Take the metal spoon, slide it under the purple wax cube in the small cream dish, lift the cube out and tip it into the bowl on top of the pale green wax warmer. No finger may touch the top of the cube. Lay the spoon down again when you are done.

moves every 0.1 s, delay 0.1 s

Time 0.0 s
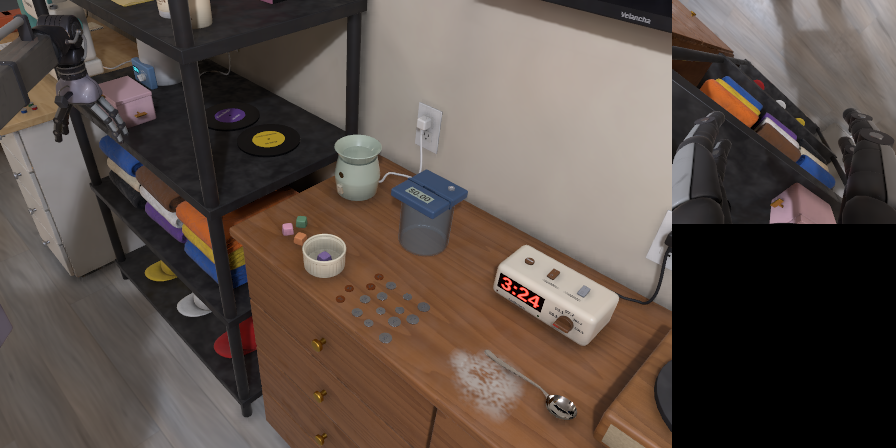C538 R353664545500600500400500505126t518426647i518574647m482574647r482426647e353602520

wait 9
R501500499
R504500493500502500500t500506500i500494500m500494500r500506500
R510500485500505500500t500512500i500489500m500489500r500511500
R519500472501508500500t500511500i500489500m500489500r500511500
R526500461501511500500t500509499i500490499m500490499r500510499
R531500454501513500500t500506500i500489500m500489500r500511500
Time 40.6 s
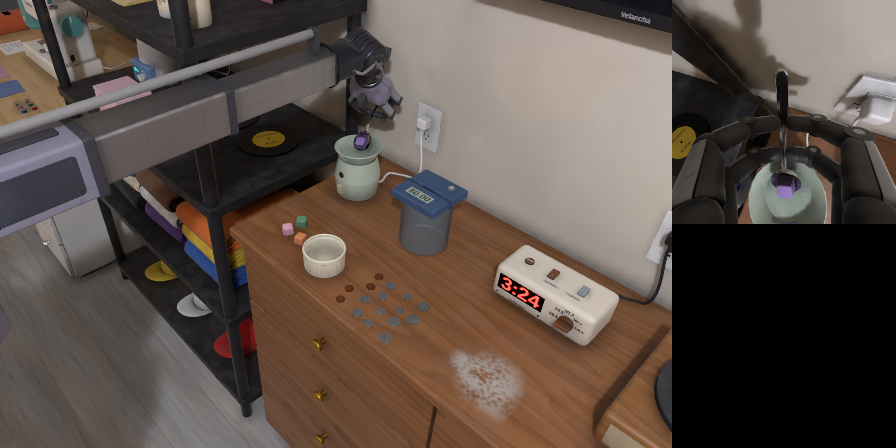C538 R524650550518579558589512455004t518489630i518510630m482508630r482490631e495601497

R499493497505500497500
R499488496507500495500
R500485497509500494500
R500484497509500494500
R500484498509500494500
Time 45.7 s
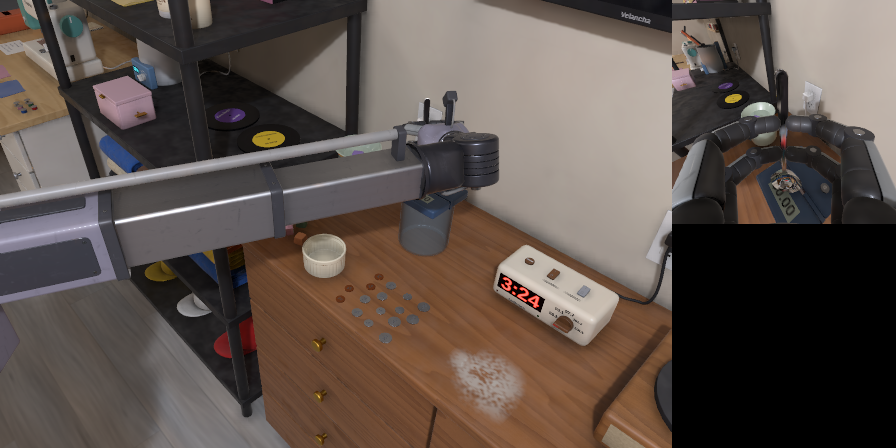C538 R544630482483533593598502517004t518490631i518510630m482508630r482490631e528610419

R526507452497485500500
R524519458491485497500
R521532465484485494500
R517542471479486491500
R514546475476487488500
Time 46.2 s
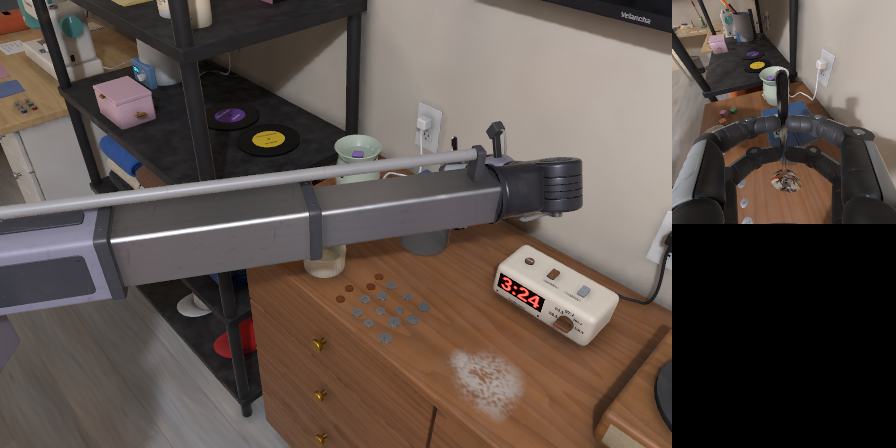C538 R555640460462549579591502542004t518490631i518510630m482508630r482490631e552610406

R511547475474487485500
R510545475473487483500
R509540473473487482500
R509535470474487480500
R510529466476487479500
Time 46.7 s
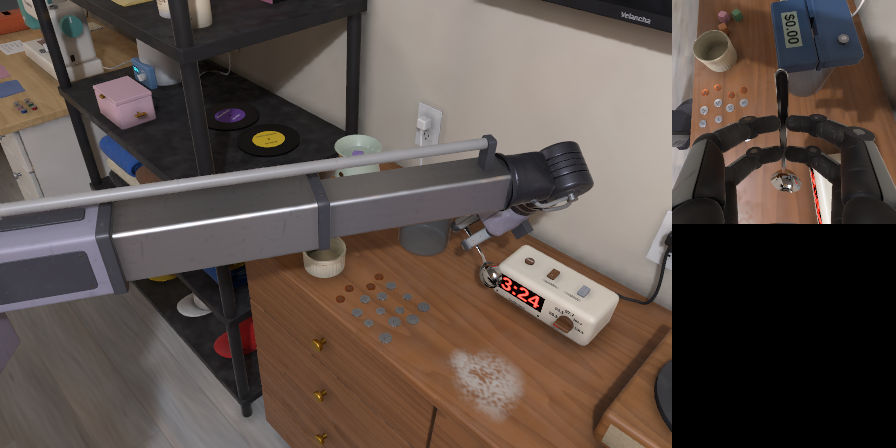C538 R561663445467586539579502561004t518490631i518510630m482508630r482490631e557610413

R511522463477487478500
R514515457478486477500
R517507454481486477500
R520502451485486479500
R520498453489487483500
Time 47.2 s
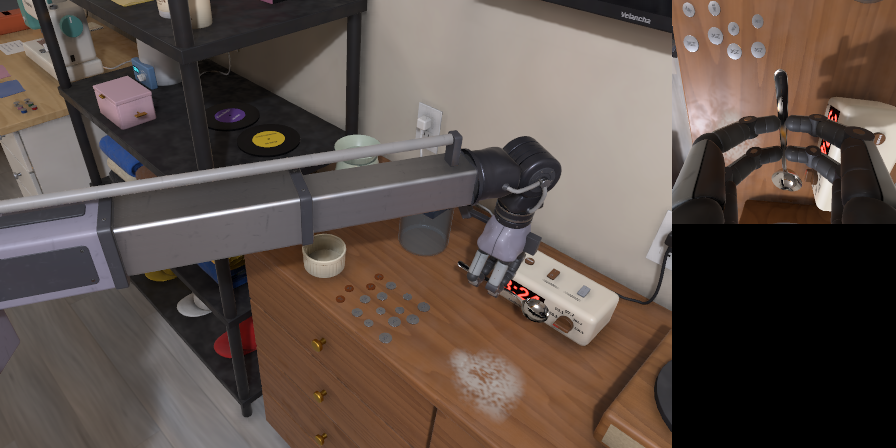C538 R569671422499600500563501578004t518490631i518510630m482508630r482491631e546610416

R517498463493489489500
R511498478497493494500
R506499490499497497500
hold
R500500499
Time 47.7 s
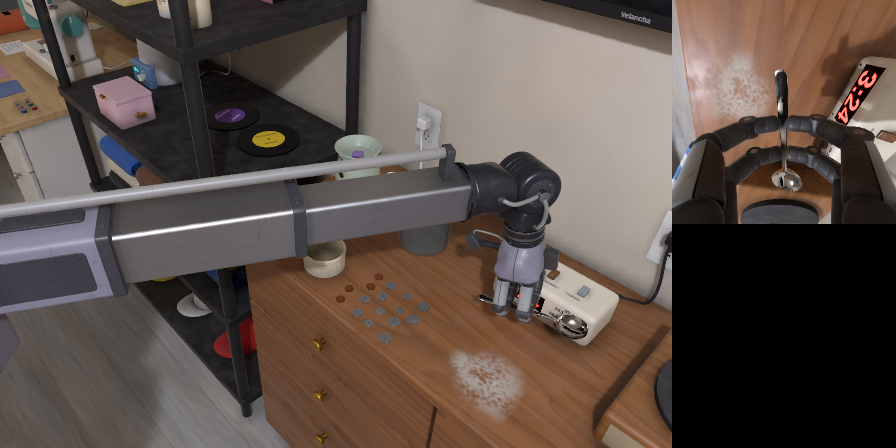C538 R575671408514599492551500586004t518490631i518510630m482508630r482490631e543610407

hold
hold
R500504500e499505501
R500512500e500512501
R500520500e500519501
R500526500e501523500
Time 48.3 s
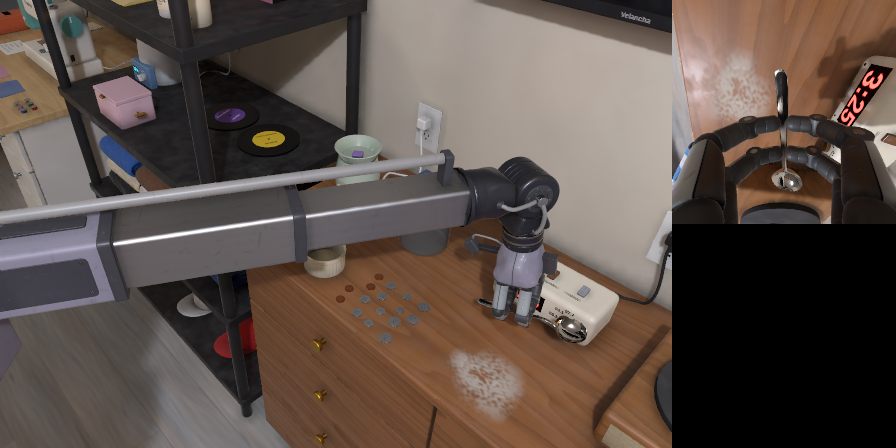C538 R575674408514599492551500586004t518490631i518510630m482508630r482490631e543612407

R500529500e501523500
R500530500e501523500
R500530500e501523500
R500528500499500499500e500523501
R500528500e500523501
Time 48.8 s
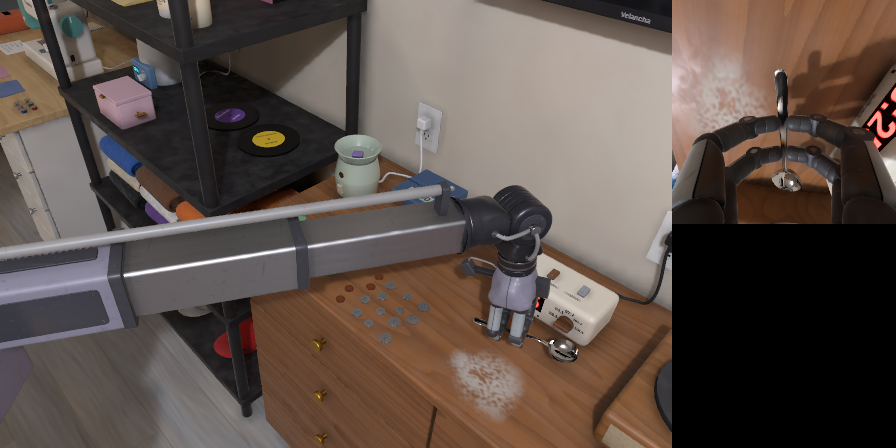C538 R575686408513599492551500586004t518490631i518510630m482508630r482490631e543624407

R500523500e498523501
R500516500e498516501
hold
hold
hold
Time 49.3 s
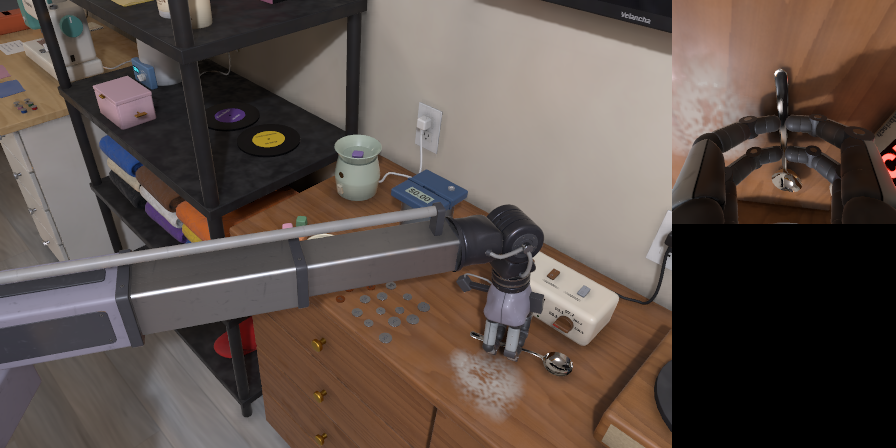C538 R575694408514599491551500586004t518490631i518510630m482508630r482490631e542634407

hold
Rt500503497i500496498m500498499r500505497
Rt500501499i500499499m500499500r500502499
Rt500499500i500501500m500501500r500499500
Rt500498500r500498500
Rt500497500i500502500m500503500r500497500
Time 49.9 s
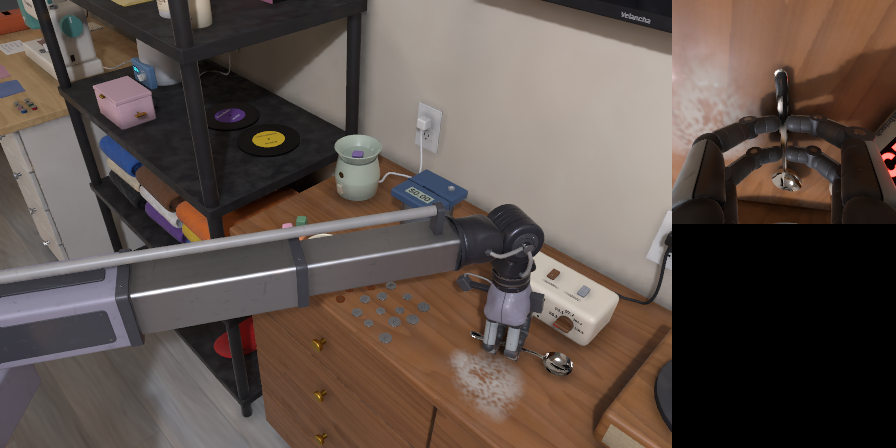C538 R575694408514599492551500586005t518489631i518510630m482508630r482490631e542633407

Rt500497500i500503500m500504500r500497500
Rt500494500i500507500m500509500r500493500
Rm500507500
Rt500497500
hold
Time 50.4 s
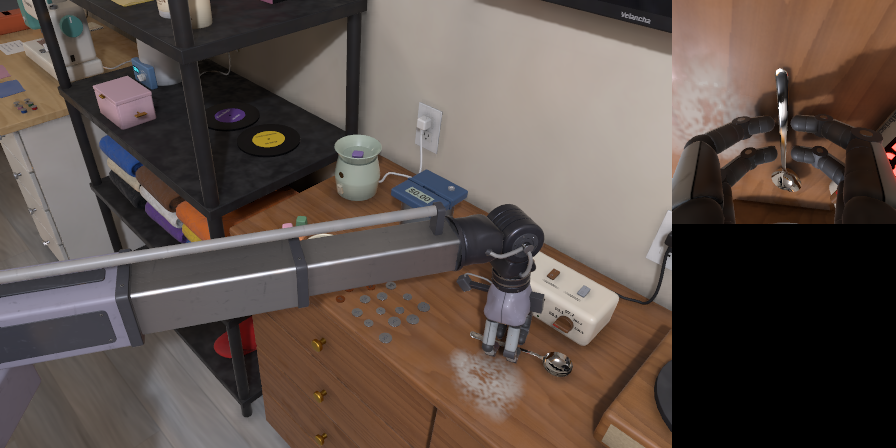C538 R575694408514599492551500586017t518483631i518516630m482516630r482484631e542633407

hold
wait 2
R500498500
R500491500e500491500
R500482500e500483500
R500475500e499478500
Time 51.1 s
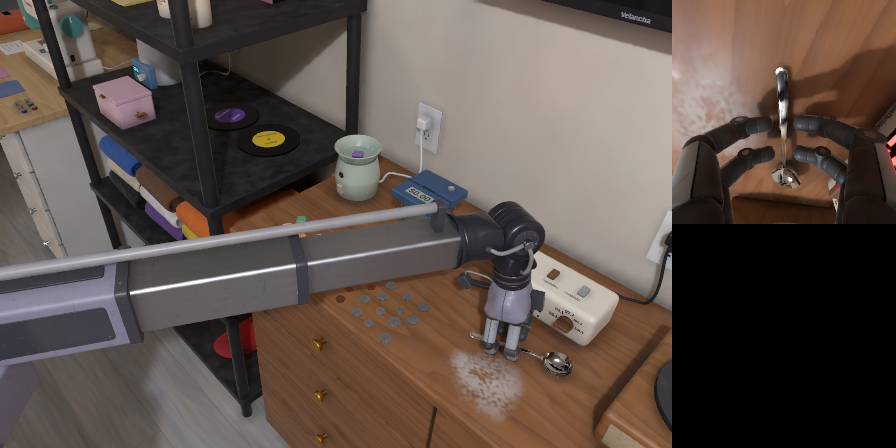C538 R575692408514599492551500586020t518482631i518518630m482518630r482482631e542632407

R500471500e498476501
R500470500e498476501
R500472500e499477500
R500477500e501477499
R500485500e502485499
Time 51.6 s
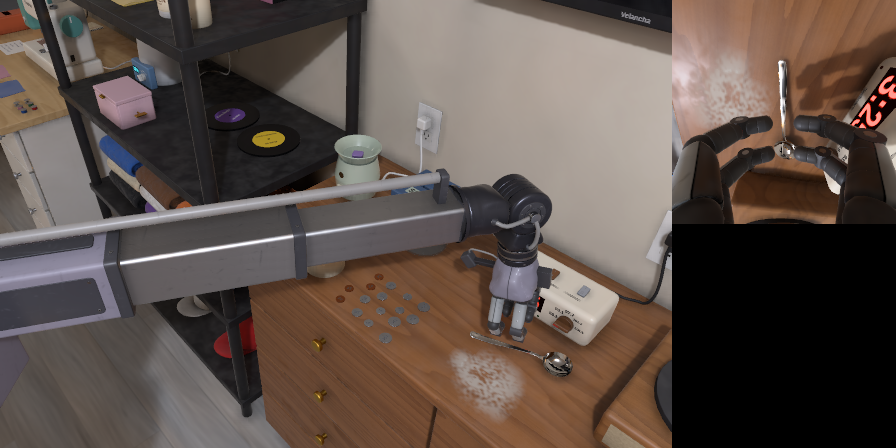C538 R575679408515599491551500586020t518482631i518518630m482518630r482482631e542620407

hold
hold
hold
hold
hold
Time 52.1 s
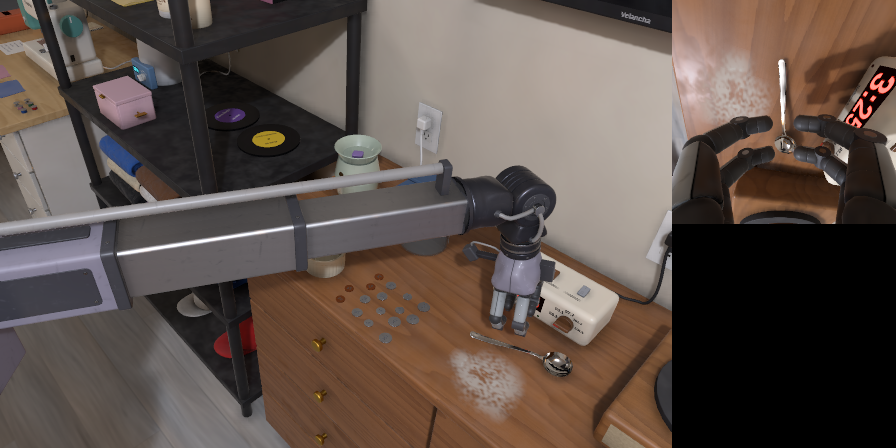C538 R575677408514599492551500586020t518482631i518518630m482518630r482482631e542616407

hold
hold
hold
hold
hold
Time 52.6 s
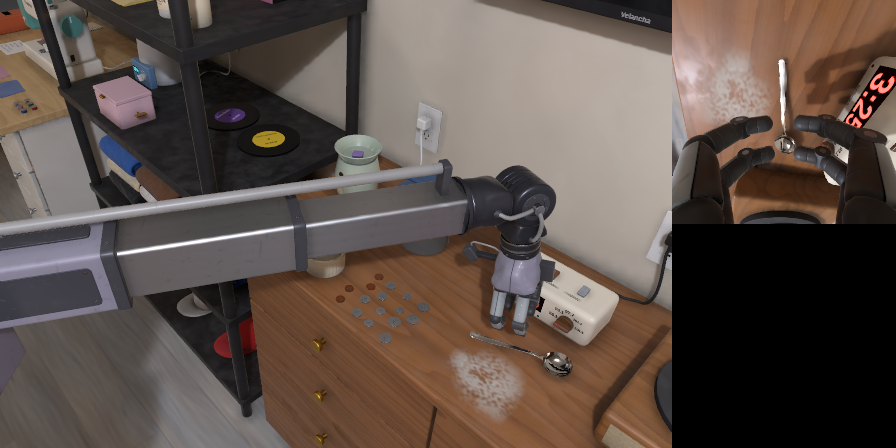C538 R575677408514599492551500586020t518482631i518518630m482518630r482482631e542616407

done
